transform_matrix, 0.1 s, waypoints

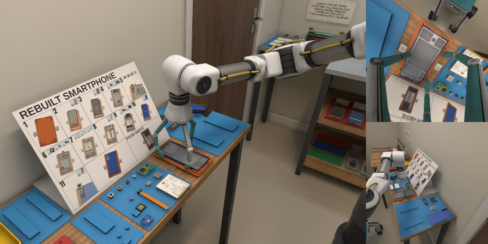R 529 -76 25, 0 -1 -100, 6 100 -1, 101, tips 0 -57 199, 49 29 199, -49 29 199. Base. Camera 149 524 612, 44 -72 -54, -85 -53 1
matrix: -0.998 0.065 0.004 0.529 0.065 0.998 -0.011 -0.076 -0.005 -0.010 -1.000 0.025; gripper: 0.101; thumb: 0.000 -0.057 0.199; index: 0.049 0.029 0.199; middle: -0.049 0.029 0.199
base: 0.000 0.000 0.000

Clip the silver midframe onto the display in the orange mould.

matrix: -0.998 0.065 0.002 0.529 0.065 0.998 0.003 -0.076 -0.001 0.003 -1.000 0.040; gripper: 0.102; thumb: 0.000 -0.059 0.199; index: 0.048 0.029 0.200
